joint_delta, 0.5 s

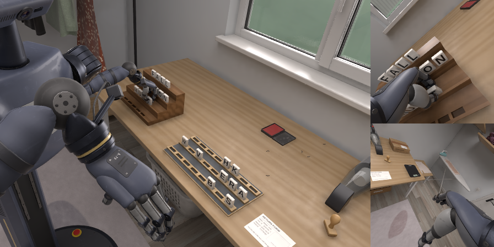R joints 102 50 -68 112 76 -98 58, 513 -204 1225, 0 0 -100, 100 0 0, 96, tips 15 -12 123, 21 106 124, 4 106 125, -13 107 122, -28 104 102. L joints -42 19 76 99 48 -63 -2, 76 707 841, 1 0 -100, -52 -85 0, 7, tips 15 -35 124, 23 -57 126, 6 -58 125, -10 -43 56, -22 -42 51. Torso joints 721. Base. Camera 680 -490 1646, -26 78 -58, 93 36 8

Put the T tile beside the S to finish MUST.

R501498500499500499501500 L500501498498498499501509t500505500i500495500m500495501r500500500l500500500 B500500500
